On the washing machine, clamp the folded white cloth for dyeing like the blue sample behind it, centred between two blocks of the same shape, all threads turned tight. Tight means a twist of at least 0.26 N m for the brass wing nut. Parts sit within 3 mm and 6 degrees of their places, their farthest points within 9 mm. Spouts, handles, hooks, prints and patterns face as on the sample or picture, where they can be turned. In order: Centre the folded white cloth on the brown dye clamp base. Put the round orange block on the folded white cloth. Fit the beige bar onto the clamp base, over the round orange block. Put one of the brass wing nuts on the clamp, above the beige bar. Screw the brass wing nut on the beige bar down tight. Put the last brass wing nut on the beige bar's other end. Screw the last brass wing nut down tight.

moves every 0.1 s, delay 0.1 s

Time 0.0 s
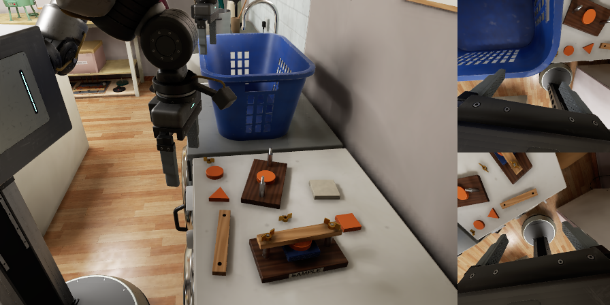C534 R479581363500600500481500402110e423488331 L484565494500600500481500402110e423487509

hold
R500497500 L500497500
R500490500e500491500 L500490500e500491500
R500481500e500482500 L500481500e500482500
R500474500e499475500 L499474499e500475499
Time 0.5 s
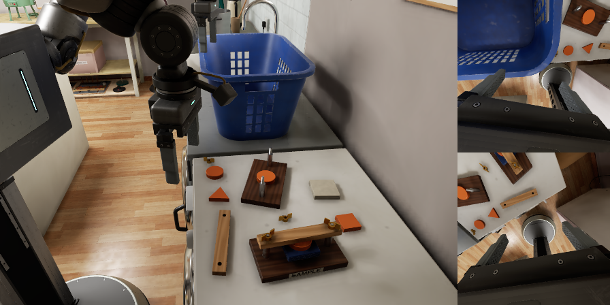C534 R479579363500600500481500402110e423487331 L485562494500600500480500402110e423486509

R499473499e498475500 L499473499e499475498
R499475499e499476500 L499475500e499476499
R500478500e500477500 L500477500e500477500
R500483500e503480500 L500483500e501480503
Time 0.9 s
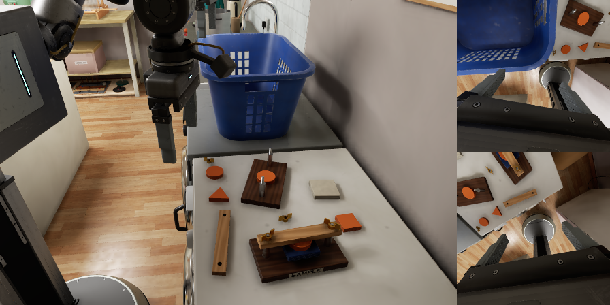C534 R479568363500600500481500402110e422477331 L484552494500600500480500402110e422476508

Re503487500 L501490500e502487503
R500497500 L500498500
R500500500
hold
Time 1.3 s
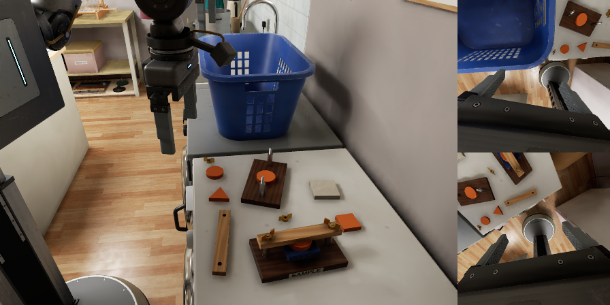C534 R479565363500600500481500402110e423472331 L484549494500600500481500402110e423471509

hold
hold
B500500502
B502500508
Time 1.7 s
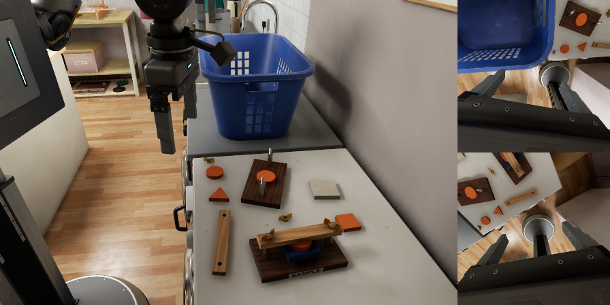C534 R479565363500600500481500402110e423472331 L484549494500600500481500402110e423471509

B504500519
B506500530
R501500502 L500500502 B508500540
B509500548
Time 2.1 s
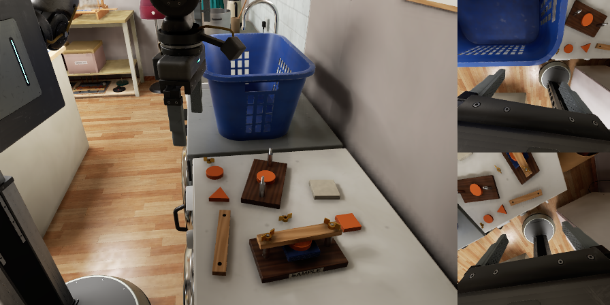C534 R483565370500600500487500401110e427472334 L480548501500600500487500401110e419471512

R500500502 L499500502 B511501556
B513501564
L499500501 B514501570
R500500501 B515501574
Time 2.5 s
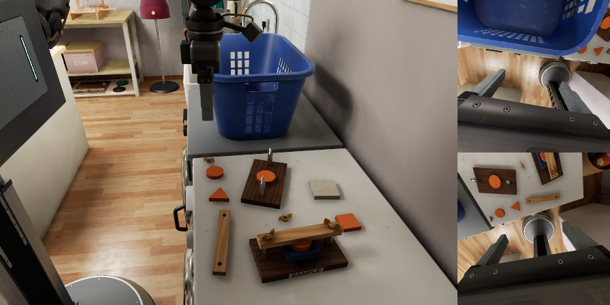C534 R491565393500600500504500400110e441472347 L464548522500600500504500400110e403471521

B515501578
B516501580
B516501581
R499499500 B516501581
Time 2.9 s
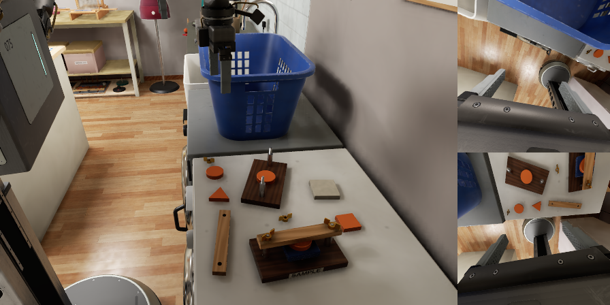C534 R495565425500600500527500404110e457472369 L439549544500600500527500404110e380471529

L499499499 B516501580
B515501576
B514501571
B513501566
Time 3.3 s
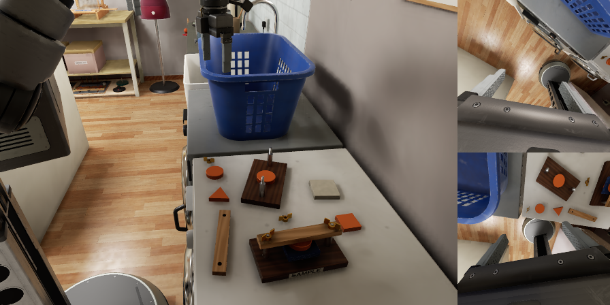C534 R491565457500600500549500413110e467472393 L410549560500600500549500413110e355471532

L500499499 B512501558
B510501549
R501500498 B508501541
L502500499 B506501531
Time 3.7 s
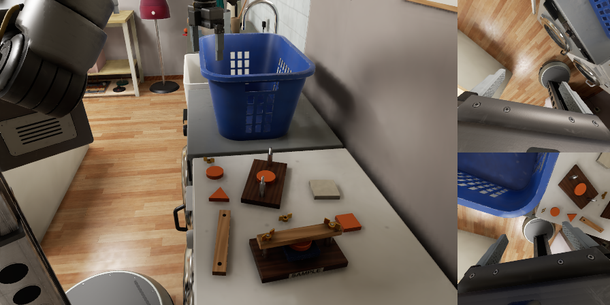C534 R484565479500600500563500422110e471472413 L387548567500600500563500422110e337471529

B504501521
R501499498 B502500511
L502499498
hold
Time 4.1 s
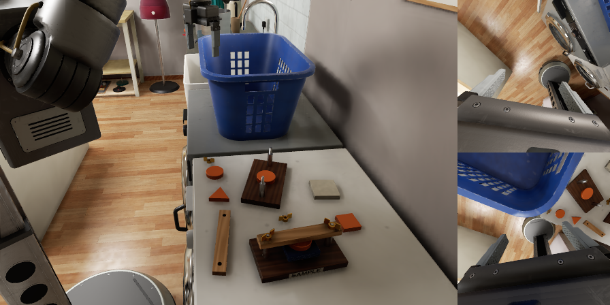C534 R481565485500600500567500426110e472472421 L379549568500600500567500426110e330471528

L501499499
hold
R500500500
hold
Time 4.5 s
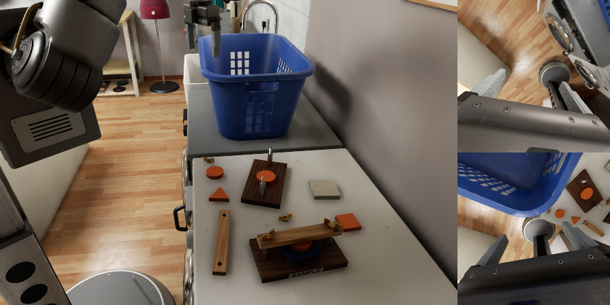C534 R481565485500600500567500426110e472472421 L380548568500600500567500425110e330471528

hold
hold
R509497493500506500477
R519493487500513500500
R532492477500519500500
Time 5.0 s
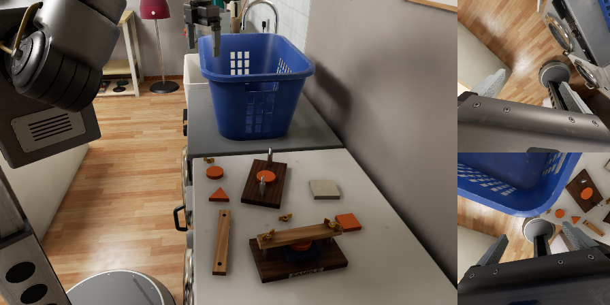C534 R482565484500600500565500424110e473471420 L379548568500600500567500425110e330471528

R543494470500522500500
R551501464500525500500
R553510462500527500500e538510471
R552520463500530500500e548522472
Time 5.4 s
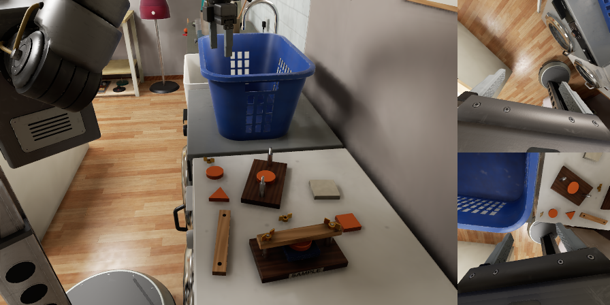C534 R497562473500600500541500409087e481470411 L379548568500600500567500425110e330471528

R550527465500531500500e553532473
R548533467500532500500e551539474
R545537468500533500500e547543476
R543541469499534500500e542545478
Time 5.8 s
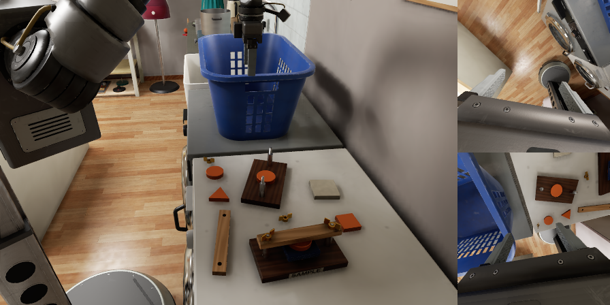C534 R517572459500600501500501400087e501482399 L380548568500600500567500425110e330471528

R541543471499534500500e537547479
R539546472500533499500e530544481
R538548473500532499500e524541482
R537548474500531499500e522544484
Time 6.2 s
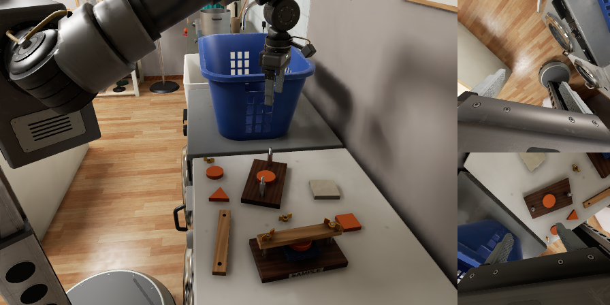C534 R533589447499600500455500411087e516500391 L380548568500600500567500425110e330471528

R536548475500529500500e519544486
R534545476500526500500
R531542478500524499500
R525534482500521499500
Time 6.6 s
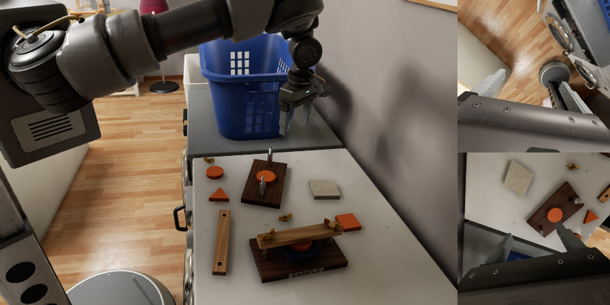C534 R548608437499600500423499436087e523516385 L380548568500600500567500425110e330471528

R519526487500517499500
R511514492500510500500
hold
R501500500
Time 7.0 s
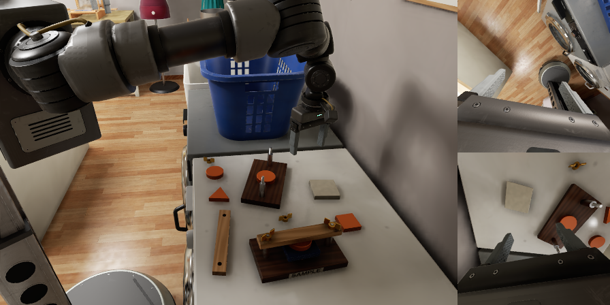C534 R556619431500600500410499456087e525525384 L380548568500600500567500425110e330471528

hold
hold
R507508495500505499500e502511497
R515517489500511499500e504522494
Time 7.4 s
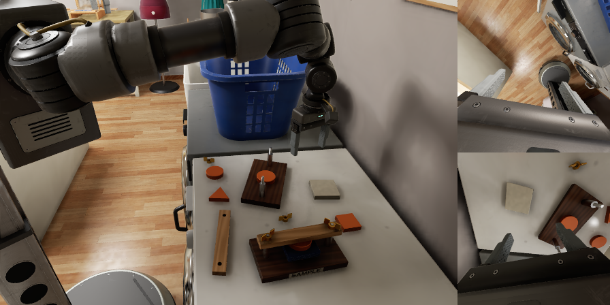C534 R557620431500600500410500457087e526526384 L379548568500600500567500425110e330471528

R522527483500516500500e504527496
R525530482501518500500
R523530484500519500500
R519527487500520500500
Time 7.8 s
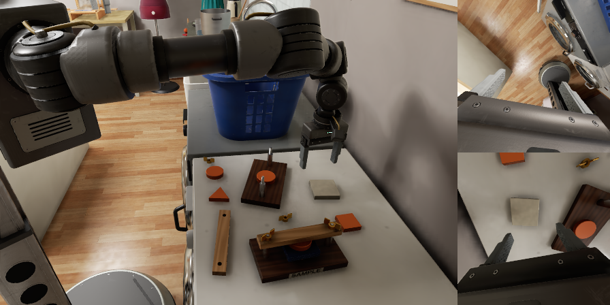C534 R564630425500600500403500477087e527534383 L380548567500600500567500425110e330471528

R513521492500517500500
R508516494500514499500
R504509497500508499500
hold
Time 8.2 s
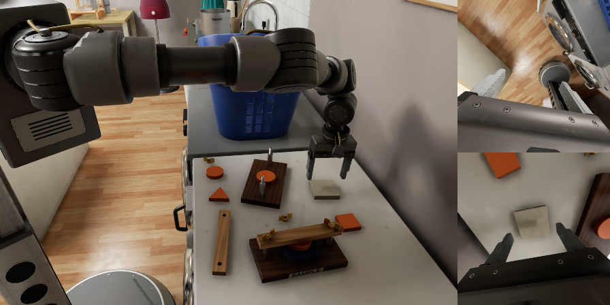C534 R569638422500600500400500498087e526542385 L380548568500600500567500425110e330471528

hold
R500499500500500500500
hold
hold
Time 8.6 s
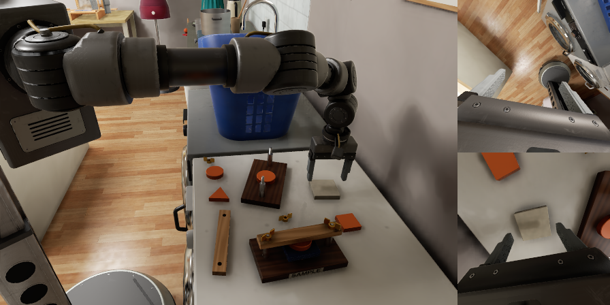C534 R570638422500600500400500500087e526543385 L380548568500600500567500425110e330471528

R500508499
R499515499
R499522499
R500522501
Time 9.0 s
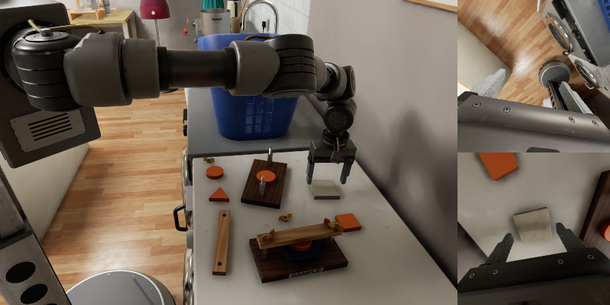C534 R569642421500600500400500500087e526545386 L380548568500600500567500425110e330471528

R500519500
R500513501
R500507499
hold
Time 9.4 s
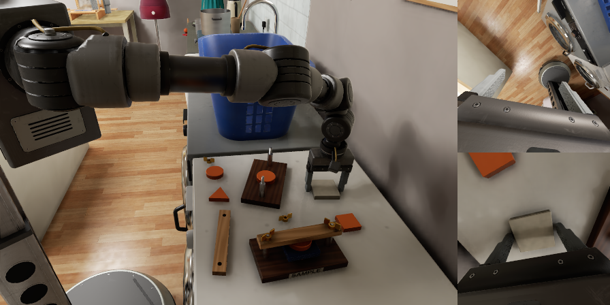C534 R569649422500600500400500500087e525550388 L380548568500600500567500425110e330471528

R500500500
hold
hold
R500500500500500500473
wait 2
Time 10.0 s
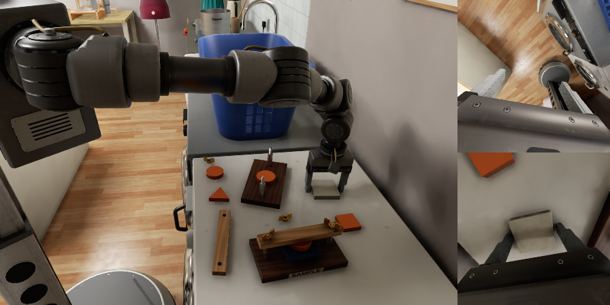C534 R569649422500600500400500500087e525551388 L380548568500600500567500425110e330471528

hold
hold
hold
hold
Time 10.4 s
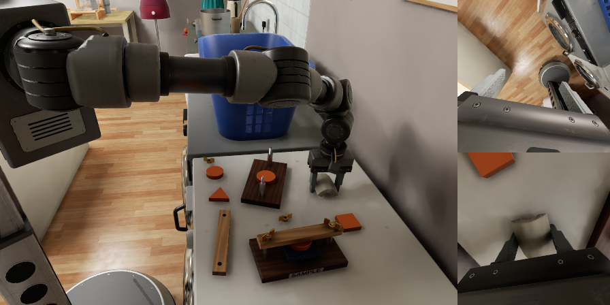C534 R569649421500600500400500500060e525551388 L380548568500600500567500425110e330471528

hold
R499490500500501500500
R495481501
R480475504500503500500
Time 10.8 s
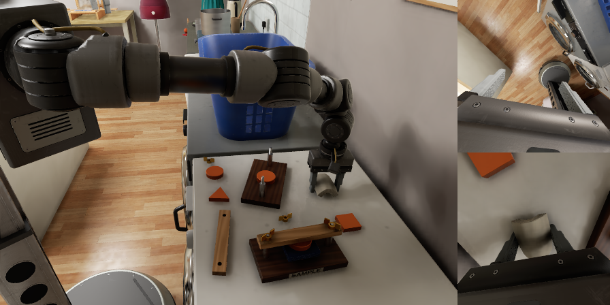C534 R569648422500600500400500500060e525550388 L380548568500600500567500425110e330471528

R462476507500505500500
R449477510500507500500
R444478511500508501500
R444480511500509501500
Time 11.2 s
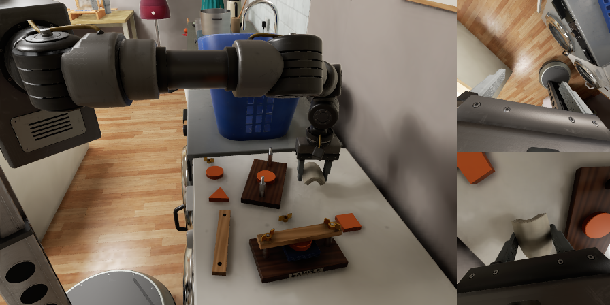C534 R557638424501600500400501506060e527542378 L380548568500600500567500425110e330471528

R447482511500509501500
R454485510500509501500
R461487508500508501500e500491501
R470490506500507501500e499489505
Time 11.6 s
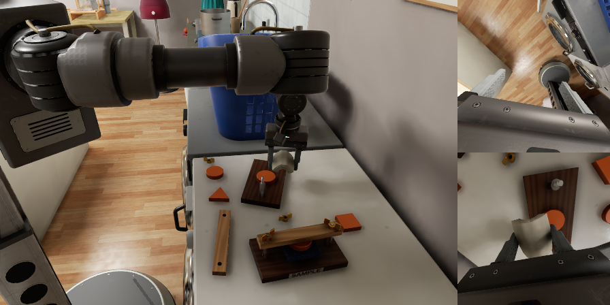C534 R535631429500600501402500519060e528538374 L380548568500600500567500425110e330471528

R478493504499506500500e499485508
R488496502
hold
R500500500500500501500
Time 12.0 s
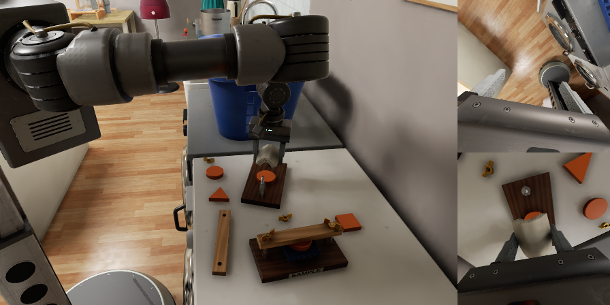C534 R527628431501600500403501526060e528534376 L379548568500600500567500425110e330471528

hold
hold
hold
R499502500
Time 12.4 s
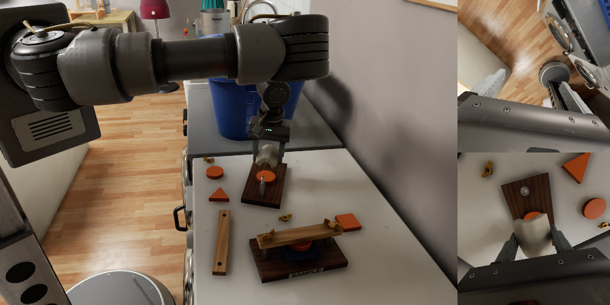C534 R528628431500600500403500526060e528534376 L380548568500600500567500425110e330471528

R499511500
R499522500
R500527499
R501525500
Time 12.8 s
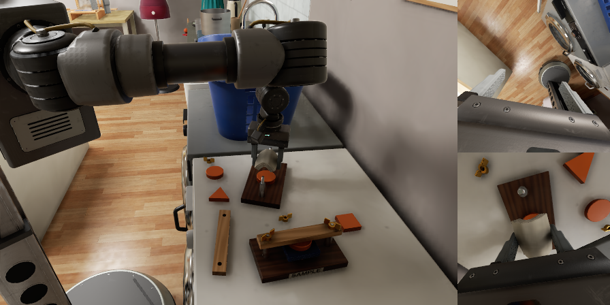C534 R527635431500600500403500526060e528538377 L380548568500600500567500425110e330471528

R500519500
R500511500
R500505500
hold
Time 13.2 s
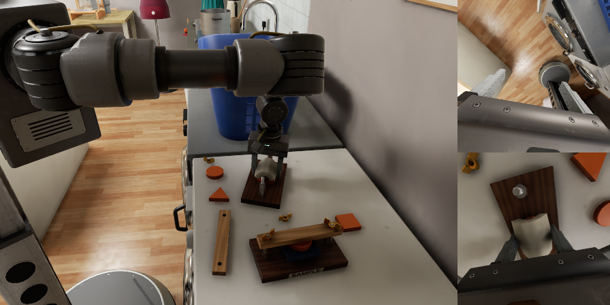C534 R527640431500600500403500526060e527542378 L380548568500600500567500425110e330471528

hold
hold
R500499500500500500514
hold
hold
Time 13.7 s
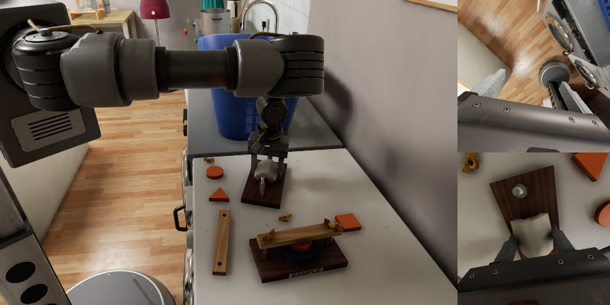C534 R528641431500600500403500526070e527542378 L380548568500600500567500425110e330471528

hold
R499500500500500500511
hold
hold
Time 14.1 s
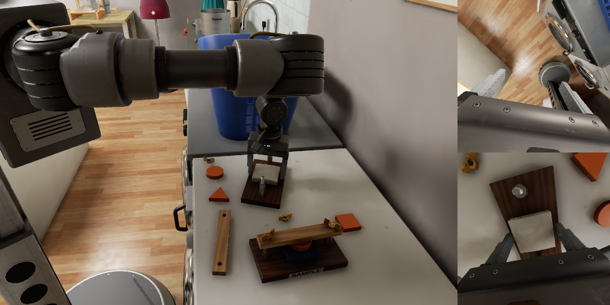C534 R527641431500600500403500526085e527542378 L380548568500600500567500425110e330471528

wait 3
R500490500
R497481501500500500484
R482477506
R464481511500499500500
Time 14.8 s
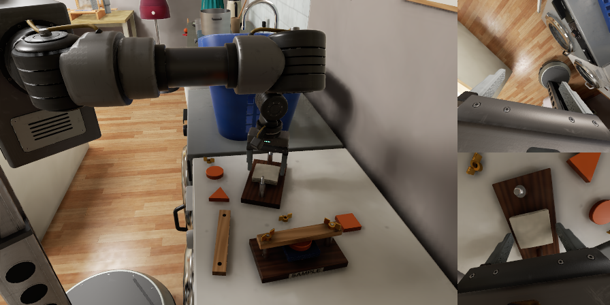C534 R526636431500600500403500526079e528540377 L380548568500600500567500425110e330471528

R450488515
R443494518500498500500e495495530
R443499518e493499535
R447502516500499500500
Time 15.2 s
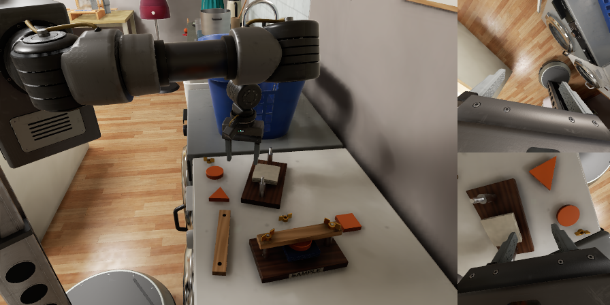C534 R504632438500600500403500524069e526537388 L380548568500600500567500425110e330471528

R454506514500499500500
R464509511500498501500
R477513507
R488514503
